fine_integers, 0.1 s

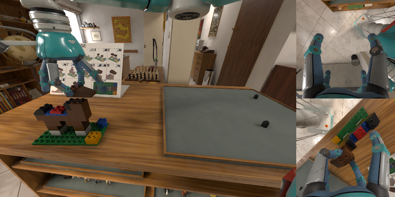R 472 -44 988, 0 1 -100, 81 -59 0, 25, tips 0 -19 122, 76 0 121, 0 19 122, -76 0 121. L 306 326 1307, -1 0 -100, 0 -100 0, 126, tips 0 73 123, 73 0 123, 0 -73 123, -73 0 123. Base. Head -35 28. Camera 151 -53 1094, 72 -51 -46, -58 -82 0
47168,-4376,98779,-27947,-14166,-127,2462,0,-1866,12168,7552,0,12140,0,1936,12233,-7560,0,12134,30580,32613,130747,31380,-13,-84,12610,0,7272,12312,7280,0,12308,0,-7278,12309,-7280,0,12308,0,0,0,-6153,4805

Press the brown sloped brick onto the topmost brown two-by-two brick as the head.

47204,-4357,98831,-27943,-14170,-130,1008,0,924,10215,7517,0,12155,0,-1988,9132,-7527,0,12148,30564,32606,130754,31380,-14,-93,12610,0,7273,12311,7280,0,12308,0,-7278,12309,-7280,0,12308,5,-3,-1,-6139,4808
